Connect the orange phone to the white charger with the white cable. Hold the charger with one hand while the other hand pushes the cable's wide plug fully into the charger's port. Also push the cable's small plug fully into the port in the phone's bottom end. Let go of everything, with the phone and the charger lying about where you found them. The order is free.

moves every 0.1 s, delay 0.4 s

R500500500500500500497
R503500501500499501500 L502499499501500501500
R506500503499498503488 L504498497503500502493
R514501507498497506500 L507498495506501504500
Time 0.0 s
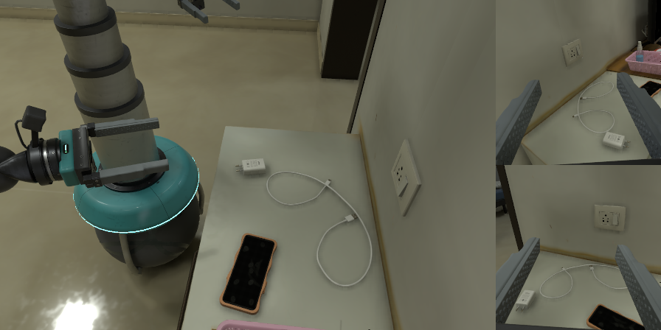C546 R467601356595507532531513406080e376548368 L486596464561507421421511440080e397550510

R522503512497494510486 L510498493509502506493
R529503515497492512500 L514497491512502507500
R532503516497490514485 L517496489514502508493
R533503517496489514500 L518495488515503509500
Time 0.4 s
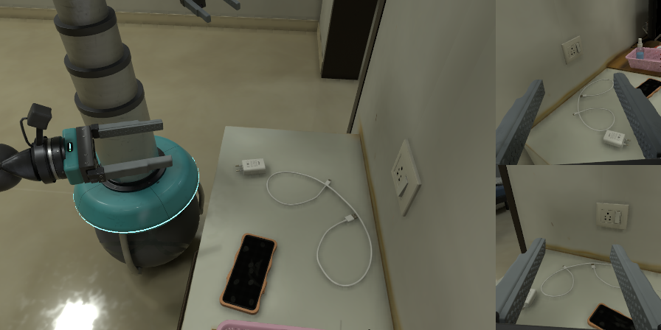C546 R469601357594510534532513406067e376548367 L488595463560511421420511441073e397549511

R533502518496489513500 L517496488515503510500
R525501513497492510500 L512496494511501507500e551470535
R511501505498497505500 L506497500e516490509
Le492507494
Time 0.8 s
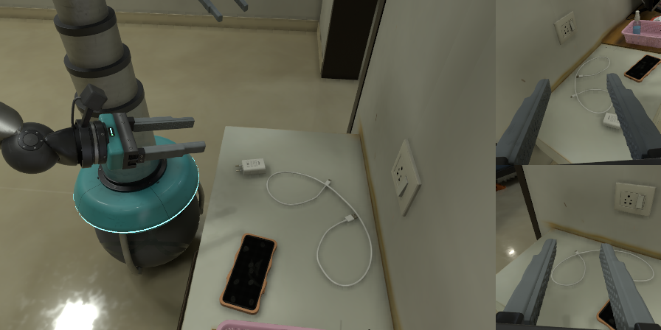C546 R483603364585529545542516411043e379545355 L494594459555533423417512446059e403544523

Le484514488
Le482516485
R501499500500500500490 L500500500500501500493e483516483
R513500507498496504500 L505498496505502503500e501509492
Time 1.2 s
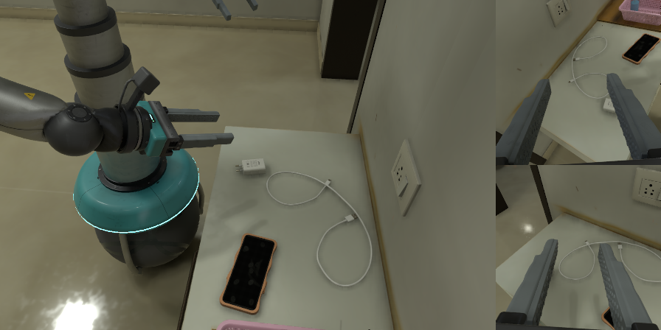C546 R491603369576540551548518414043e390542341 L499592456551546427415513449059e420533537

R529502515495492509489 L512496492511503507491e522504501
R536503517493491511500e559482463 L517495491513503509500e530506500
R534502515492492511500e558485475 L516496493512502508500
R532501514491493510497e553490487 L514496493512503508493
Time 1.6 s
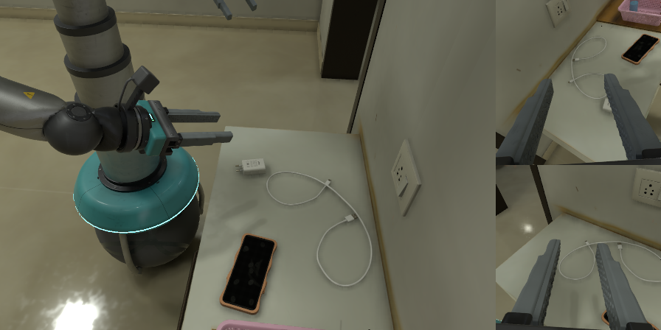C546 R492603370575541551548518414033e390542341 L499592456550547427414512450052e413540531

R533501514490493509500 L514495493512503508500
R534502515489493508500 L514495493512503508493
R536502515488494508500 L514494492512504509500
R539501515486494508500 L516494492513504510494
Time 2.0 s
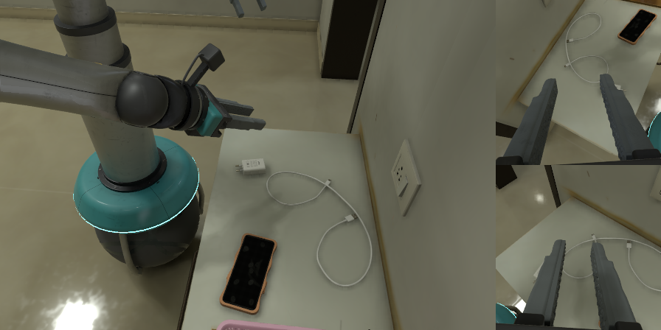C546 R507604377561557555557517419024e412536328 L505590452540565435411510455040e424543529

R540501515485493508500 L515494493513504510500
R539501515484493508500 L513494493511504508500
R536501515486494507500 L510495495508503506500
R532500513488494507500 L507496497505502504500
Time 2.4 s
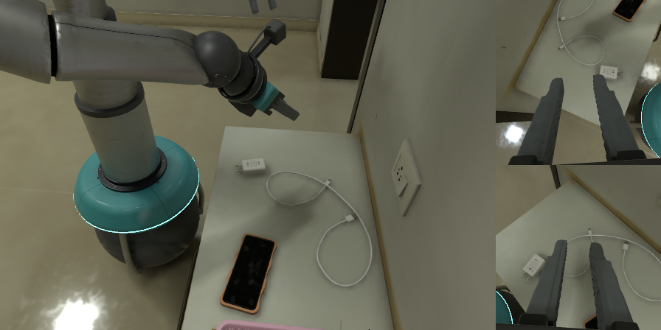C546 R522605384547573549563511423024e432537330 L512587449527580447408506462026e440547524

R523500509490495505500 L503498498503502502500
R515499506494497503500 L500499499501501501500
R507500503497499502500
L500500500
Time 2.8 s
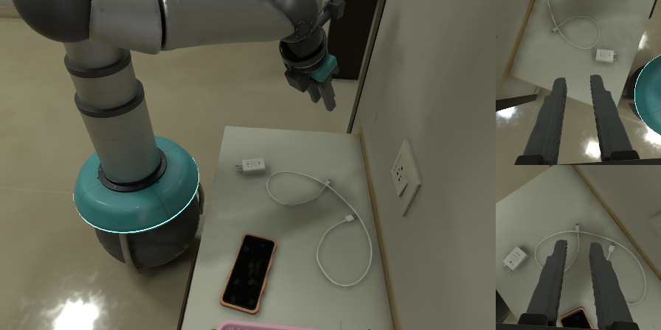C546 R538606390534587536570502429024e455539343 L518585446515590459406501467025e457547515

hold
hold
hold
R500502500 L500502500
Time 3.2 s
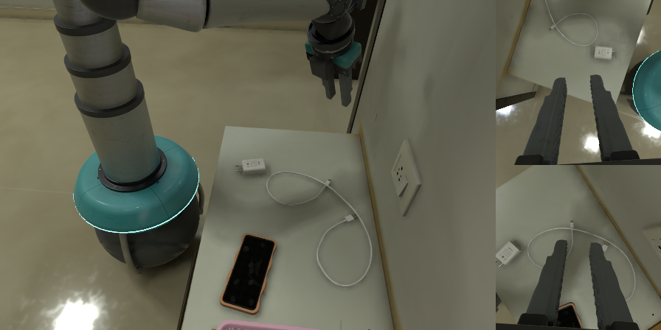C546 R544606393528591529573500431024e466537352 L518584446514591460405500468025e460546513

R500506500e500506500 L500506500e500506500
R500511500e500512499 L500510500e501512500
R500515500e500516499 L500515500e501517500
R500518500e500519500 L500518500e500519500
R500523500e500521501 L500523500e499521500
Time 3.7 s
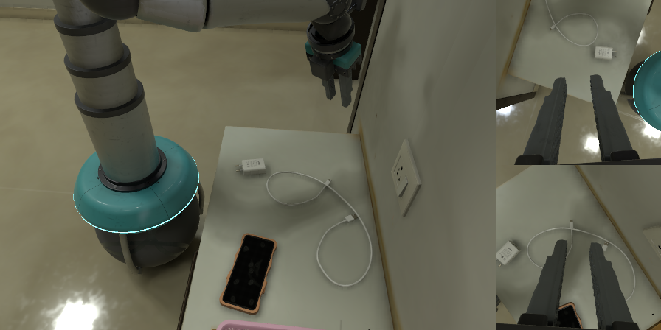C546 R544607393528591529573500431024e466537352 L518585446514591460405500468025e460546513

R500527500e500522502 L500526500e499522499
R500523500e500522501 L500524500e499521499
R500520500e500520500 L500520500e500520500
R500519501e500520500 L500519500e501520500
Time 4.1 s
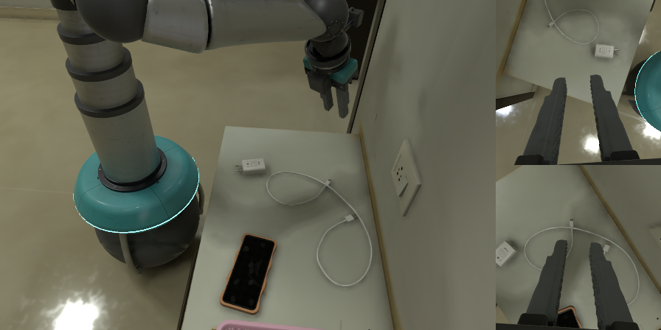C546 R544614393528591529573500431024e466544352 L518593446514591460405500468025e460553513

R500520500e500520500 L500520500e501520500
R500521500e500520500 L500521500e500520500
R500520500e500520500 L500520500e500520500
R501520500e500520500 L500520500e500520500
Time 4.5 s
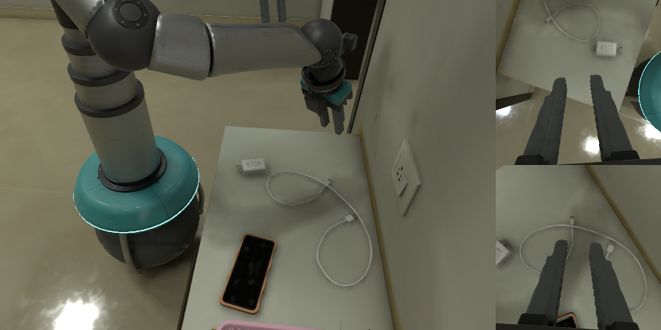C546 R544625393528591530573500431024e466553352 L518603446514591460405500468025e460562513

R500519500e500520500 L500519500e500520500
R500518500e500520500 L500519500e501520500
R500520500e500520500 L500520500e500520500
R500522500e500520500 L500521500e500520500
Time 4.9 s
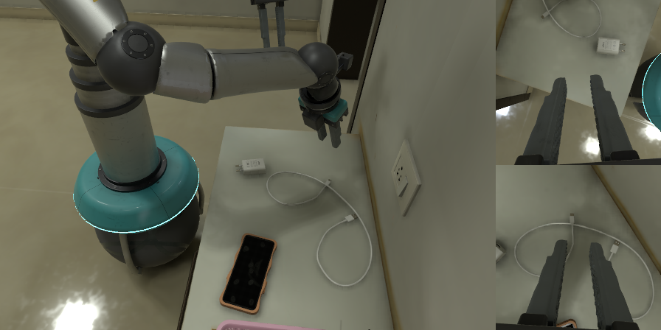C546 R544634393528591530573500431024e466562352 L518612446514591460405500468025e460571513

R500520500e500520500 L500520500e500520500
R500519500e500520500 L500519500e500520500
R500520500e500520500 L500520500e500520500
R500520500e500520500 L500520500e500520500
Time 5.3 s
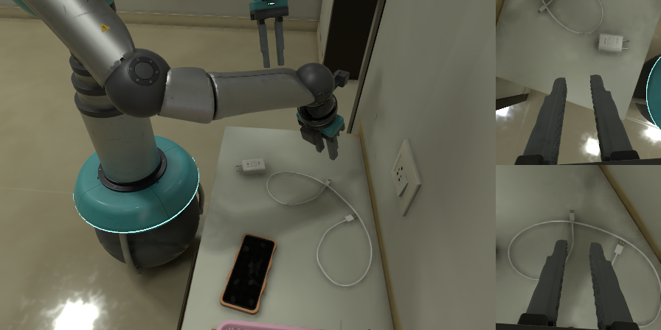C546 R544643393528591529573500431024e466571352 L518621446514591460405500468025e460580513

R500519500e500520500 L500519500e500520500
R500519500e500520500 L500519500e500520500
R500520500e500520500 L500520500e500520500
R500520500e500520500 L500520500e500520500
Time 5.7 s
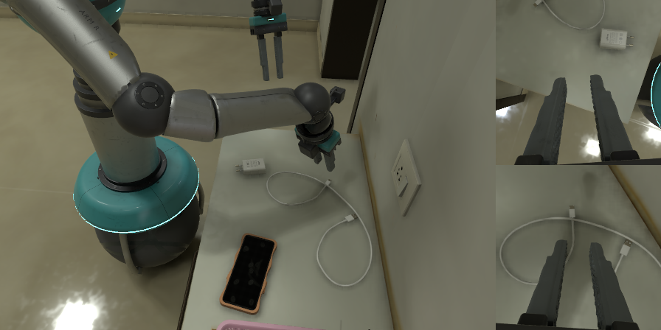C546 R544652393528591529573500431024e466580352 L518630446514591460405500468025e460589513

R500520500e500520500 L500520500e500520500
R500518500e500519499 L500518500e501519500
R500514500e500518498 L500514500e502518500
R500509500e500513498 L500509500e502513500
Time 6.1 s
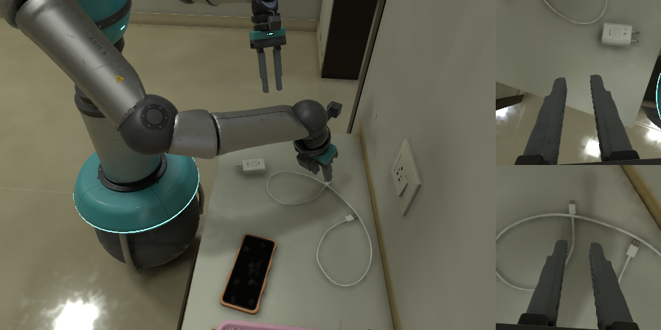C546 R544660393528591530573500431024e466589352 L518639446514591460405500468025e460598513

Re500506499 L500504500e501506500
hold
hold
hold
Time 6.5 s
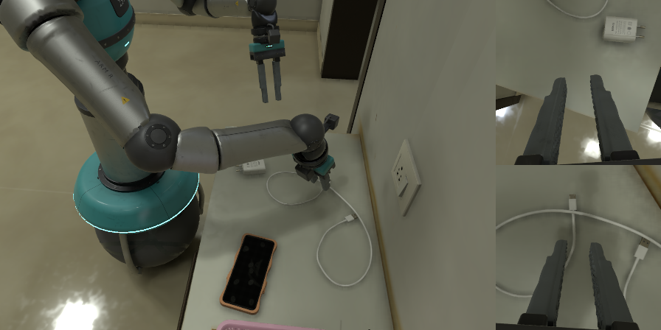C546 R544667393528591530573500431024e466598352 L518646446514591460405500468025e460607513

hold
R500501500 L500501500
hold
hold
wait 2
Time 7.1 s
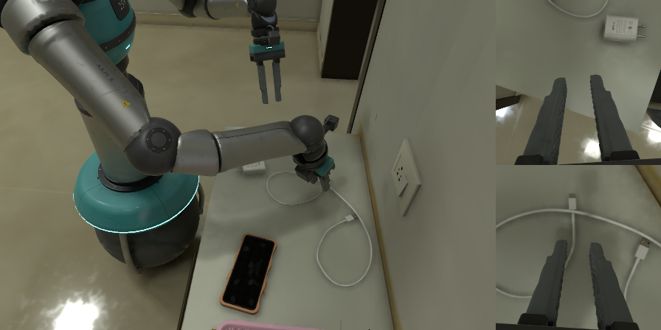C546 R544668393528591529573500431024e466599352 L518646446514591460405500468025e460608513

hold
R498500497500502500500 L503503495501498500500
R496501494500505501497 L508507489501495501500
R494501489499508502500 L514514481501490501500
R492501486499511503495 L519519473502486501500
R490501482499515503500 L523522467502483501500
R489501480499517503500 L525525464502481501500
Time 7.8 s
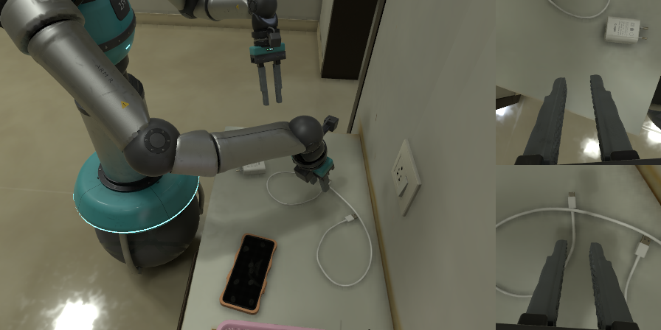C546 R543668392529591529571500430024e465599351 L519647444514591461406500466025e461609512

R488501480499518503500 L526525463502481500500
R488502480499518503495 L526525463502481500500
R488501479499517502500 L524523466501482500500e514495460
R488501479499517502500 L521520470500484499500e518488470
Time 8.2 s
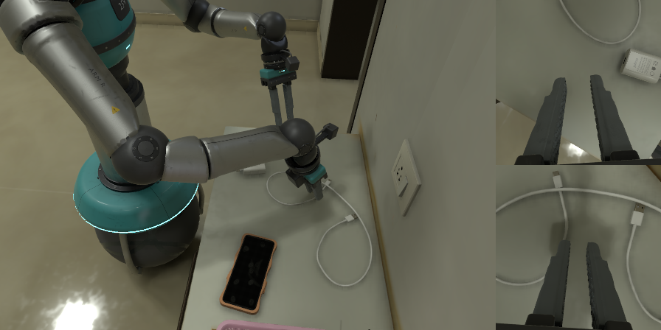C546 R540668385530593522556501417017e462600347 L528656432520592467416499446025e466612499

R489500480500518501500 L516515479500488499500e516487480
R488501480499518501496 L510510487500492499500e511490487
R488501479499517500500 L505504494
R489501479499517500500
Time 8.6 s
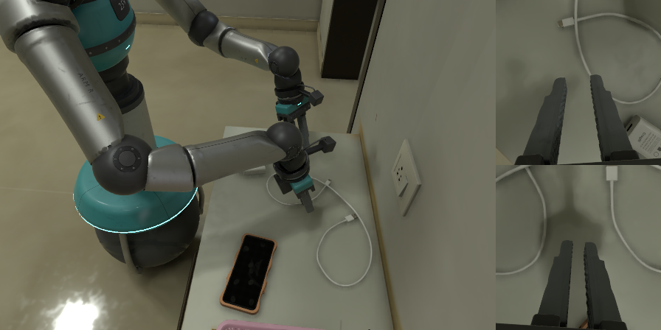C546 R534669376531594512532502405012e456600342 L538666416527593475433499425025e472613479

R488501479499518500500 L500500500
R488500480500518499494
R489500482500516498500
R491501484500513499500
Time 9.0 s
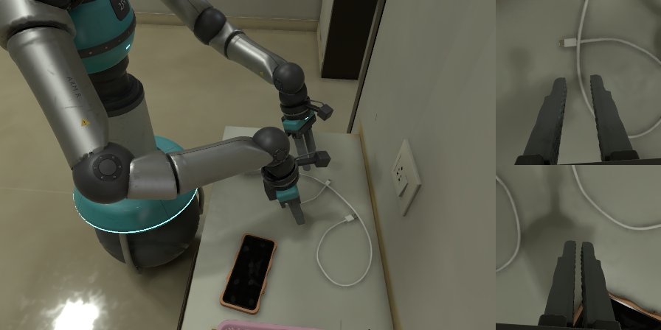C546 R529669367532595503506501400006e450600338 L542670411530593478441500419025e477608473

R493501488499510499500
R496500493499507499500
R498500497500503500500
hold
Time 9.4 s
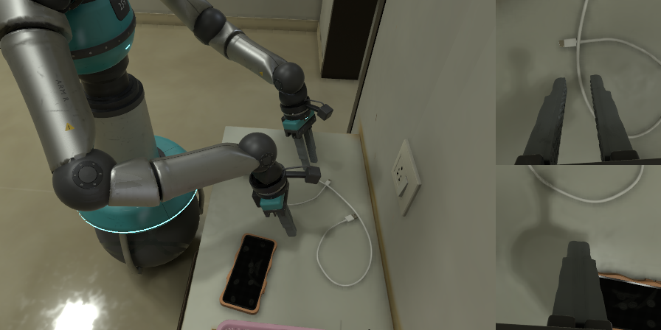C546 R524669358533594494480501402000e445600335 L542670411530593478441500419025e477608473

hold
hold
R499507500 L502504499
R498514501 L504508497e505496495
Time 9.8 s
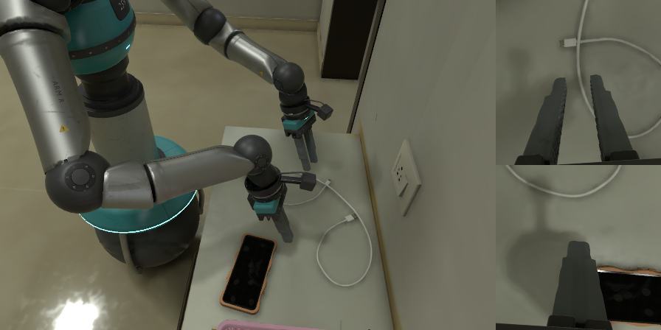C546 R523669355533594491472500404000e443600334 L542670411530593478441500419025e477608473

R496521503 L507514494500499500500e507492490
R495524504 L510518494
R491519505500497500500 L509517494
R489509506500494500500 L505513496
R488503507500491500500 L502508498
